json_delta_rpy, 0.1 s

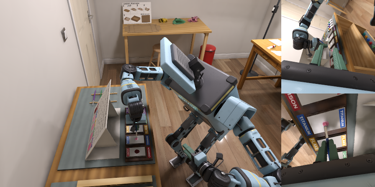R 505 -83 98, -9 -17 -98, 87 -49 0, 8. L 416 231 192, -13 -97 -21, -12 22 -97, 28. Base. Camera 887 565 972, -42 -65 -63, -83 55 -1

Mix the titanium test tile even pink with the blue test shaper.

{"right": {"position": {"x": 0.8, "y": -3.1, "z": 0.0}, "grip": 0.05}}
